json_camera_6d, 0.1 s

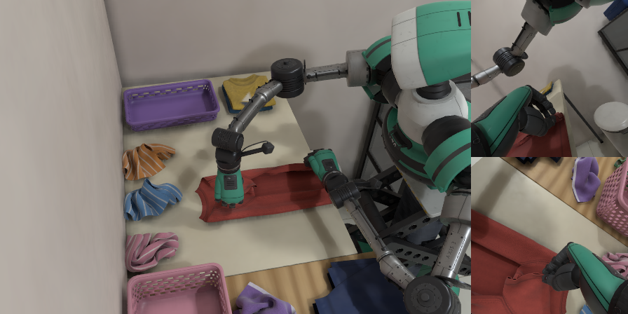R 0 111 1282, -1 28 96, 6 96 -28, 0, tips 14 37 126, 21 50 125, 4 48 126, -12 47 122, -28 49 110. L 255 28 1369, -12 18 98, 15 98 -16, 0, tips 16 -41 123, 21 -56 125, 4 -56 124, -13 -54 122, -27 -56 109. Base. Camera 1772, 0 -72 -69
{"right": {"position": [0.000, 0.111, 1.282], "rotation": [0.998, -0.054, 0.025, 0.059, 0.959, -0.277], "gripper": 0.000, "thumb": [0.014, 0.037, 0.126], "index": [0.021, 0.050, 0.125], "middle": [0.004, 0.048, 0.126], "ring": [-0.012, 0.047, 0.122], "little": [-0.028, 0.049, 0.110]}, "left": {"position": [0.255, 0.028, 1.369], "rotation": [0.981, -0.133, 0.143, 0.155, 0.975, -0.157], "gripper": 0.000, "thumb": [0.016, -0.041, 0.123], "index": [0.021, -0.056, 0.125], "middle": [0.004, -0.056, 0.124], "ring": [-0.013, -0.054, 0.122], "little": [-0.027, -0.056, 0.109]}, "base": [0.000, 0.000, 0.000]}

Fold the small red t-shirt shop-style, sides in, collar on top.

{"right": {"position": [-0.001, 0.104, 1.279], "rotation": [0.997, -0.066, 0.038, 0.074, 0.958, -0.276], "gripper": 0.000, "thumb": [0.017, 0.057, 0.118], "index": [0.020, 0.040, 0.121], "middle": [0.004, 0.043, 0.123], "ring": [-0.012, 0.047, 0.122], "little": [-0.028, 0.049, 0.110]}, "left": {"position": [0.256, 0.026, 1.360], "rotation": [0.981, -0.133, 0.142, 0.160, 0.967, -0.200], "gripper": 0.017, "thumb": [0.015, -0.028, 0.125], "index": [0.021, -0.065, 0.126], "middle": [0.004, -0.065, 0.125], "ring": [-0.012, -0.061, 0.121], "little": [-0.027, -0.064, 0.109]}, "base": [0.000, 0.000, 0.000]}
